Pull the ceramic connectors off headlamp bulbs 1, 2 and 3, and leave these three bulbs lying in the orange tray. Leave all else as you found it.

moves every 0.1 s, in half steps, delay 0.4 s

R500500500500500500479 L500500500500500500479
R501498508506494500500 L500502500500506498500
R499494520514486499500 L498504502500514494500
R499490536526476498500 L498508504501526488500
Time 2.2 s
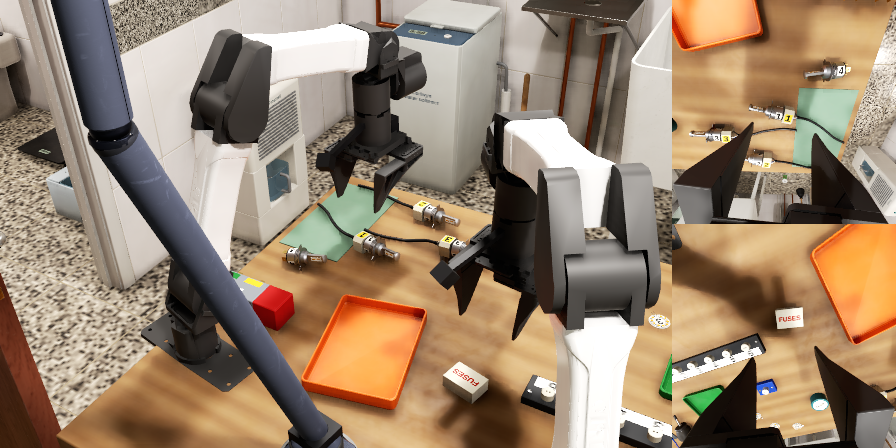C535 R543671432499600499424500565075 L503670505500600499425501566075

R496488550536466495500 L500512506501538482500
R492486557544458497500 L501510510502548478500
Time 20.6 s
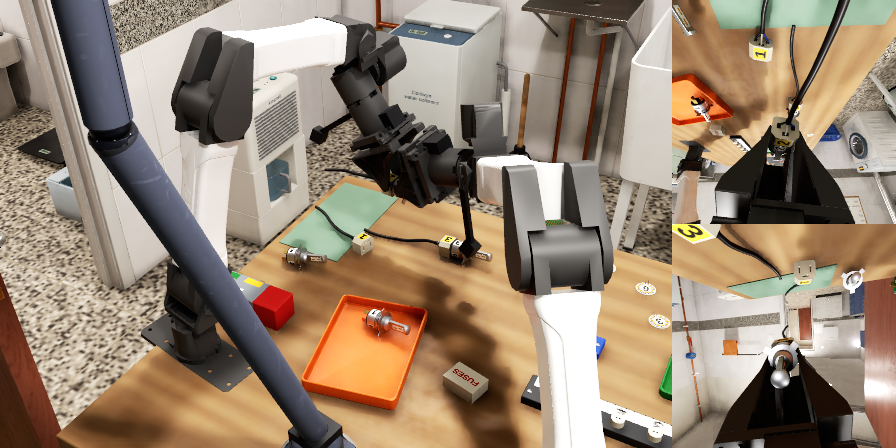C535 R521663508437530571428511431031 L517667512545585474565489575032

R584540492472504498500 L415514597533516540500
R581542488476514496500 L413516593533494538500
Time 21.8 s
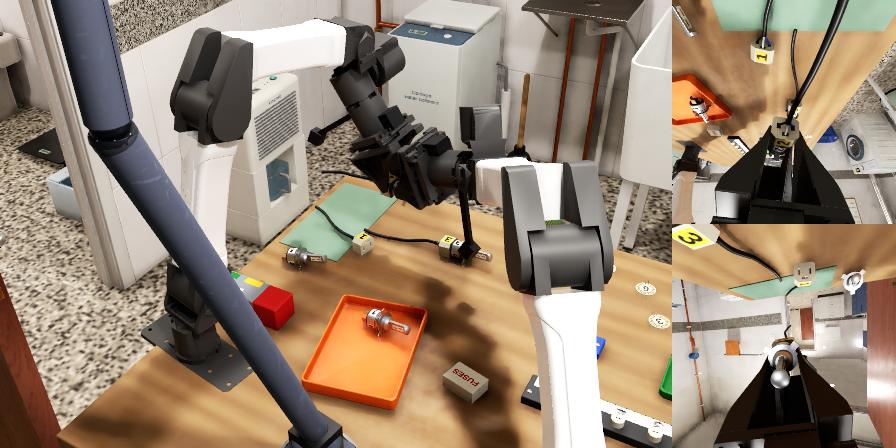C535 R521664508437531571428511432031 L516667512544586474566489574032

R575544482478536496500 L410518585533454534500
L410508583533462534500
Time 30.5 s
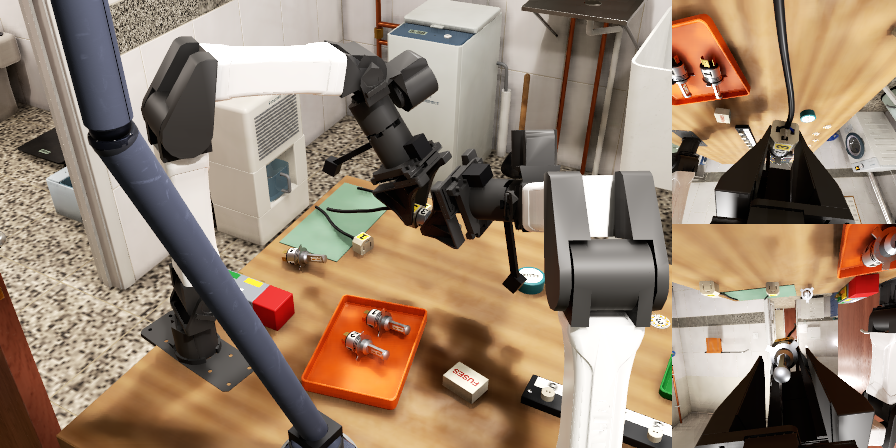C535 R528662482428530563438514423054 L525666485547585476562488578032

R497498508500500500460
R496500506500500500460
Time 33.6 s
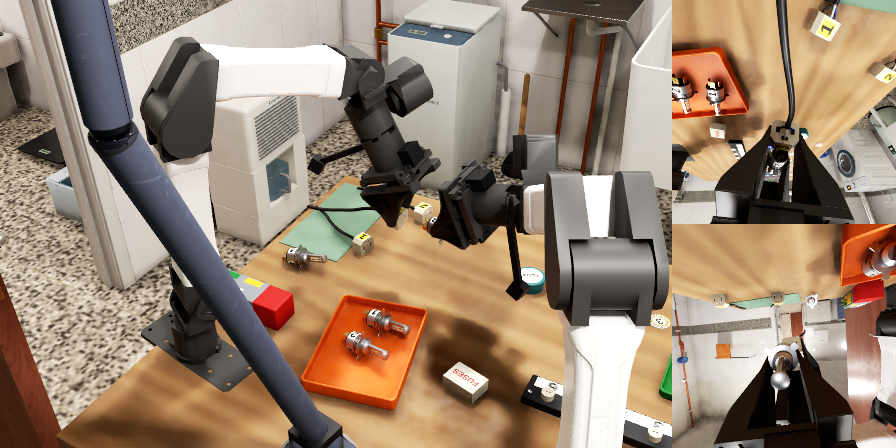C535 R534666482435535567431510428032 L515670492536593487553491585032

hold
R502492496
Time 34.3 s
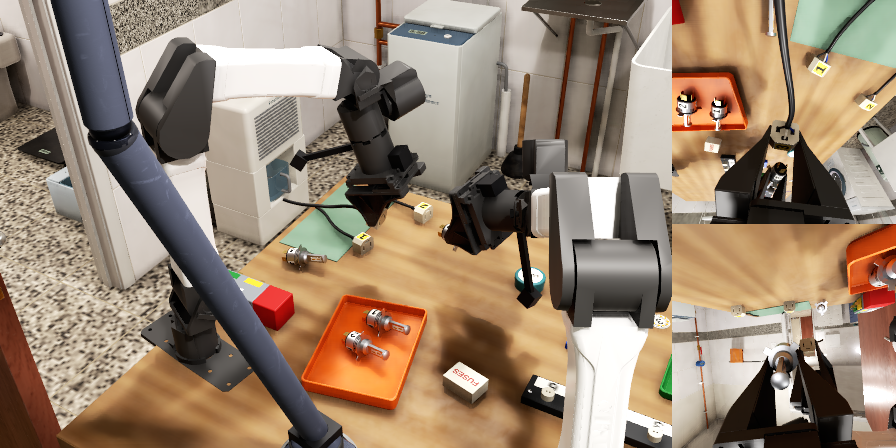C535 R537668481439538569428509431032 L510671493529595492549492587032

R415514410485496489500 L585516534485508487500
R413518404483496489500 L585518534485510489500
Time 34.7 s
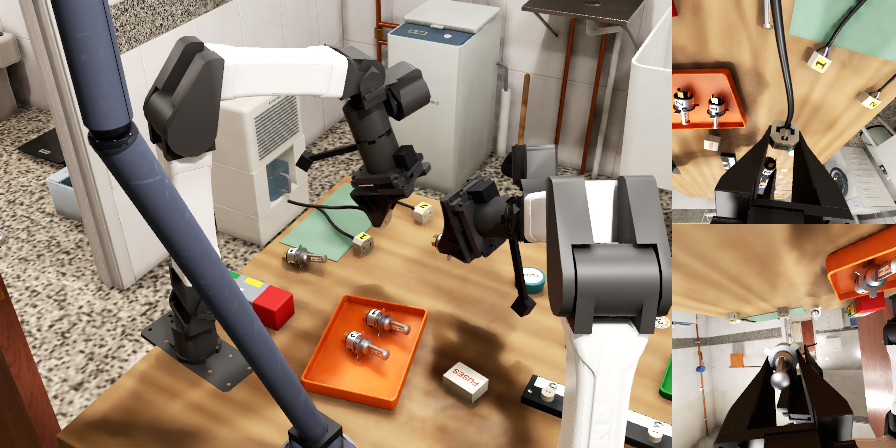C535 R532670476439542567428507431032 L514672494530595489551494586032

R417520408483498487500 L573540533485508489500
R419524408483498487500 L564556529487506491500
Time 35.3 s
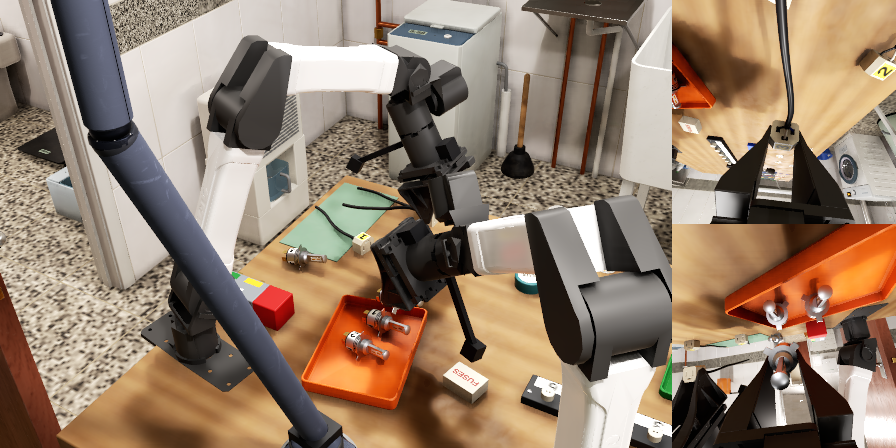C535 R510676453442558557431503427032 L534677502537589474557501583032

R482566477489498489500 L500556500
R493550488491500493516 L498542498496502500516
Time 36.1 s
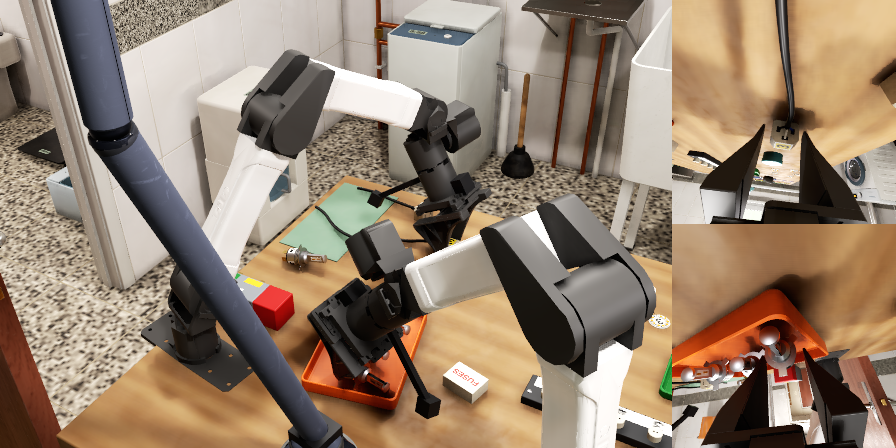C535 R495692437449574545433499426048 L541696505539587468559503581048

R532438470504498506500 L498424506502500494500
R545420457507498508520 L493402509502500494521
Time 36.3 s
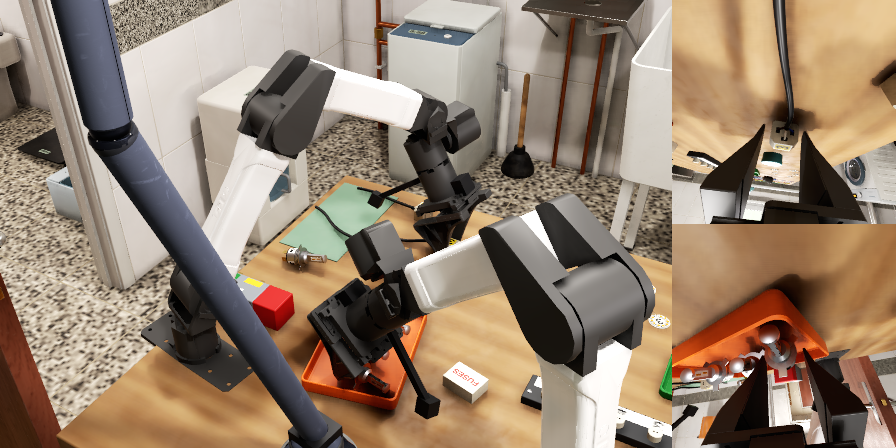C535 R495692437449573545433499426048 L541696505539587468559503581048

R560424447 L477392514
R570436439502500504500 L463396519
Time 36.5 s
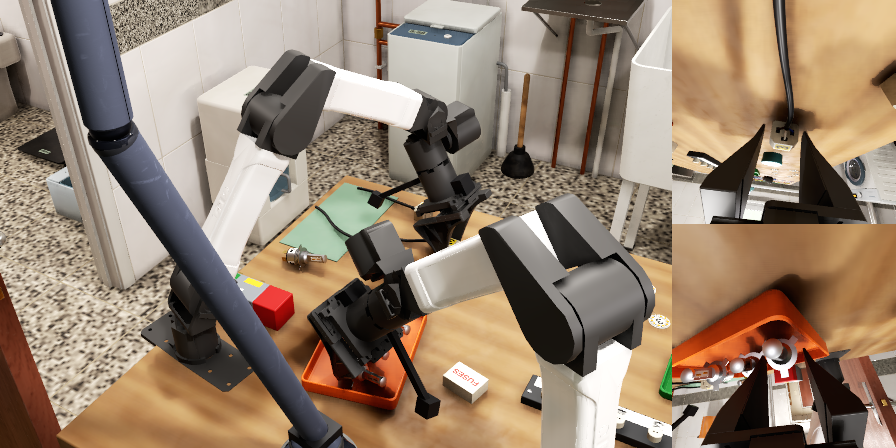C535 R496691437449574545433499426048 L541696505539587468559503581048

R571456436 L451414520
R566468439 L447436518
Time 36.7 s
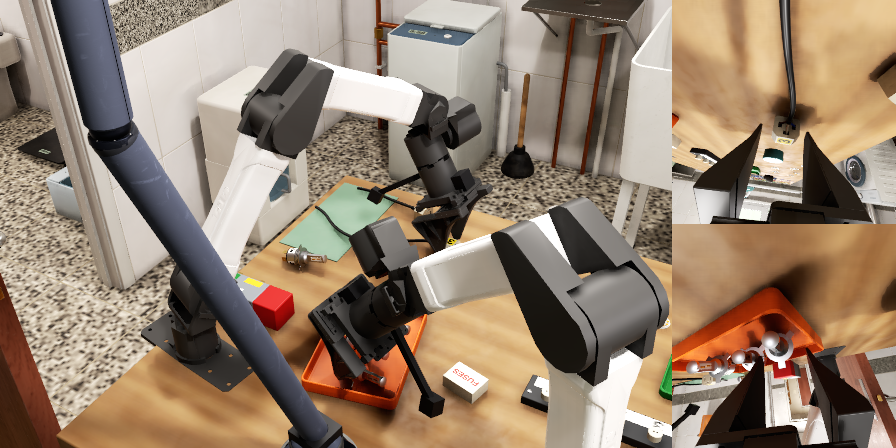C535 R497687435448573545433499426055 L540692505538587468559504581055

R550480448 L455456513500500498500
R537486461 L467468509
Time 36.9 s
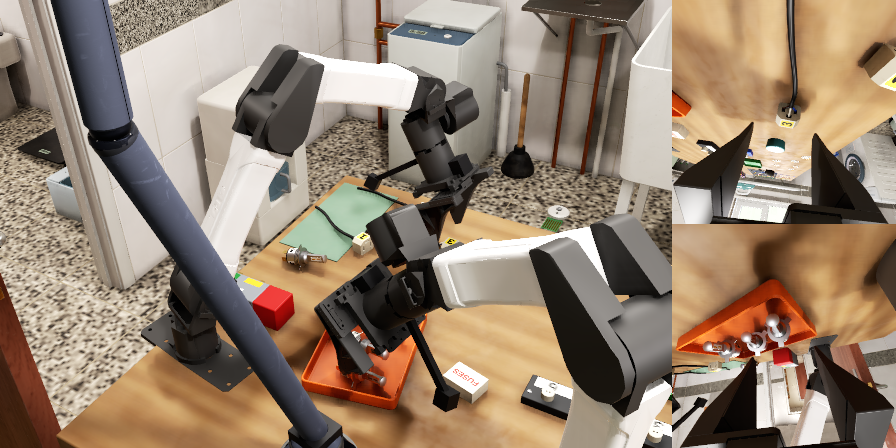C535 R502679432446570547433499425075 L539685505539587468559504581075

L478478504
R513500485
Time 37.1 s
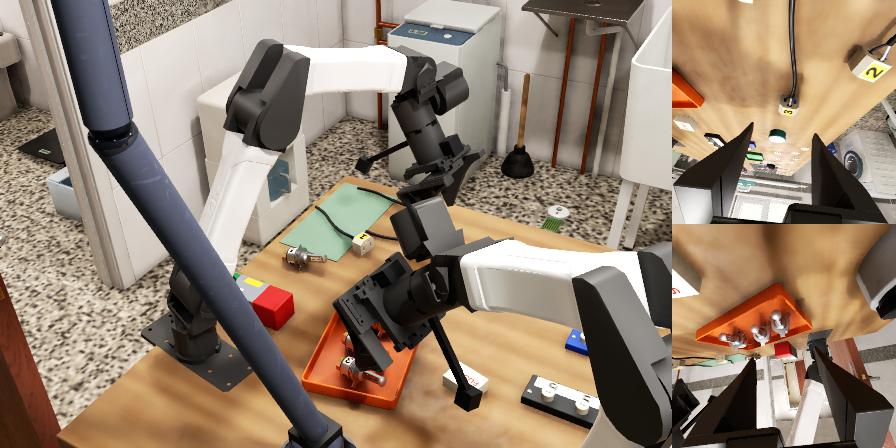C535 R508675427446569548433500426075 L535678507539586468559503581075

hold
hold
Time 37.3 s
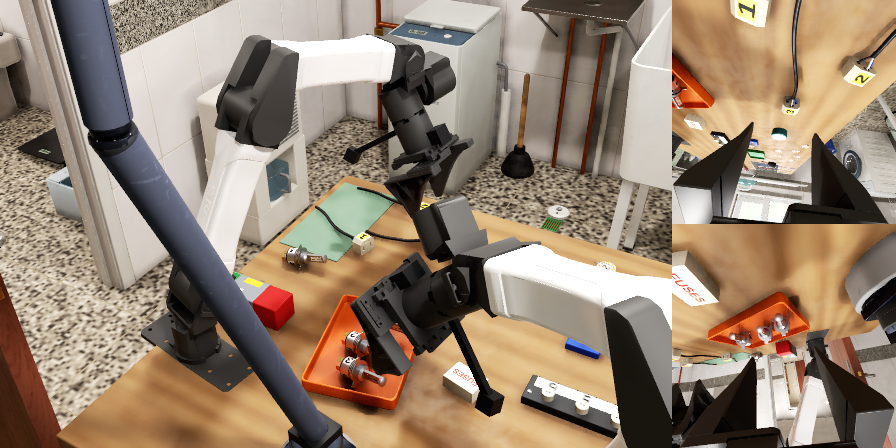C535 R512672423446569548433499426075 L530675509539586468559503581075

hold
hold
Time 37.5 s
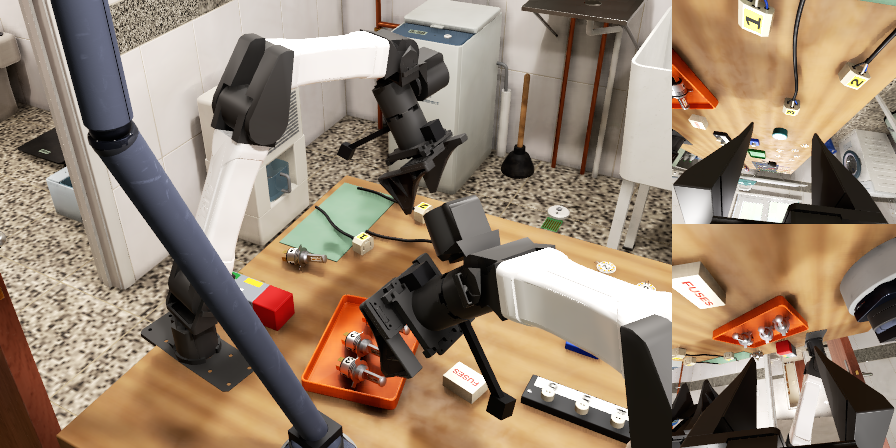C535 R514671421446569548433499426075 L528674509539587469559503581075

hold
hold
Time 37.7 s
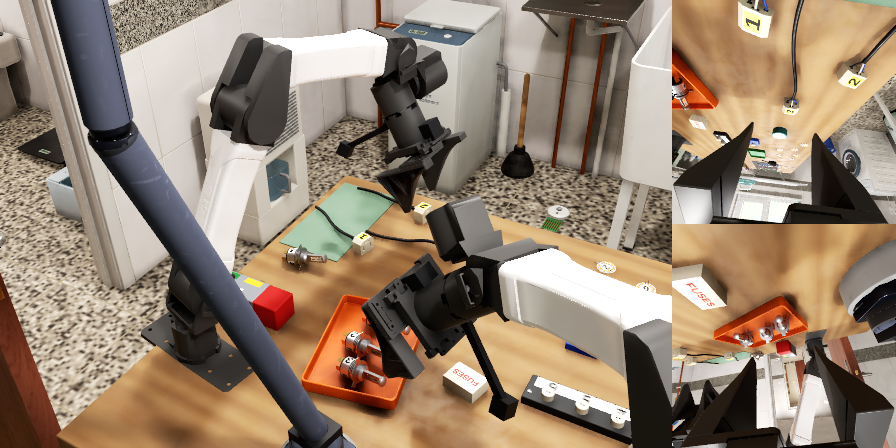C535 R515671421446569548433499426075 L528673510539587469559502581075

hold
hold
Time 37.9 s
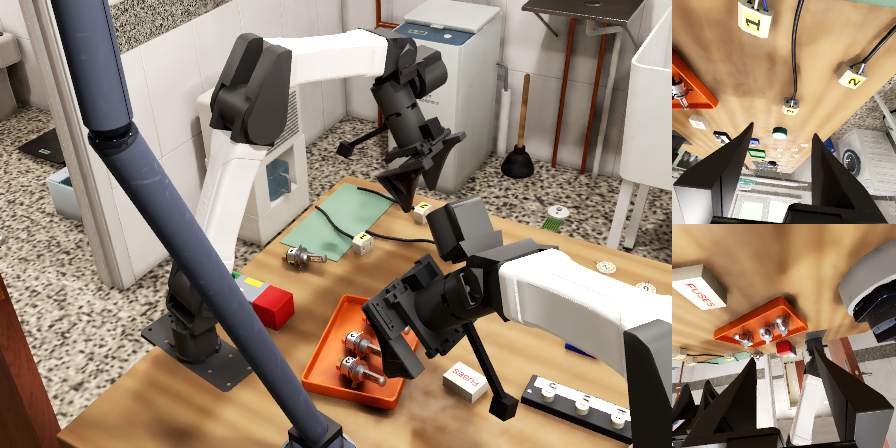C535 R515671421446569548433499426075 L528673510539587469559502581075

hold
hold
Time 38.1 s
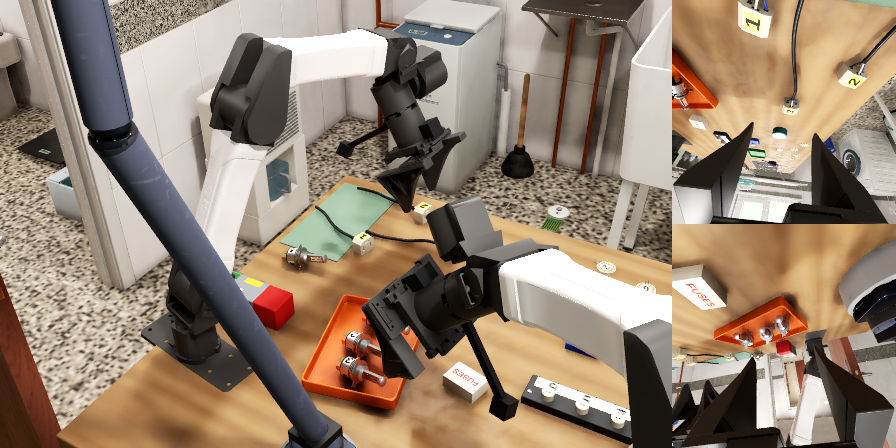C535 R515671421446569548433499426075 L528673510539587469559502581075

hold
hold
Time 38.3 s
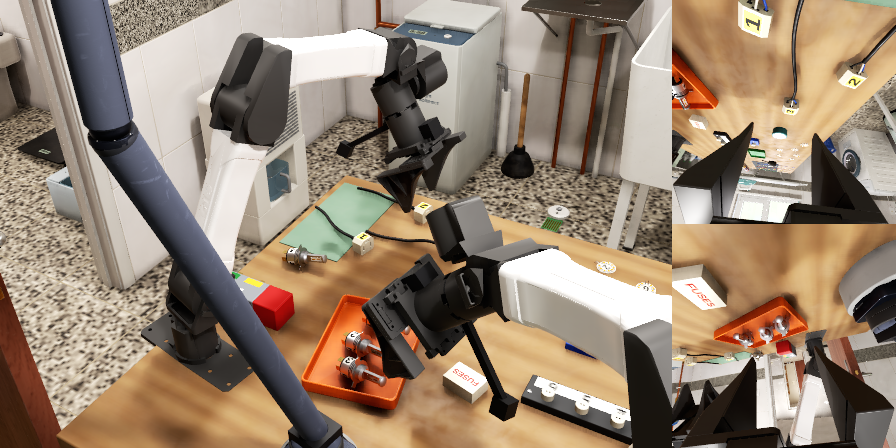C535 R515671421446569548433499426075 L528673510539587469559502581075

hold
hold
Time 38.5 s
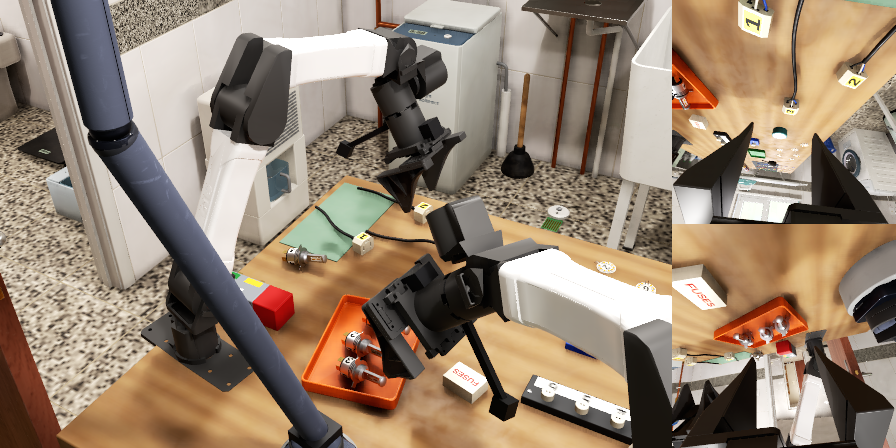C535 R515671421446569548433499426075 L528673510539587469559502581075

done
